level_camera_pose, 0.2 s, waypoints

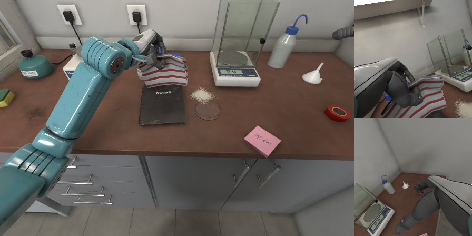R 318 112 284, -25 58 77, 97 18 18, 96, tips 15 -12 123, 21 106 124, 4 106 125. L -39 259 503, 51 75 43, -2 51 -86, 10, tips 18 -25 109, 19 -52 106, 6 -48 66. Camera 1308, 0 74 67, 100 0 0
R579528321475558577597518518096t500500500i500500500m500500500 L490565376551575543498551414010t500500500i500500500m500500500

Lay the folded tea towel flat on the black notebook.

L490574360551575542497550414000t497492492i503512492m500501501
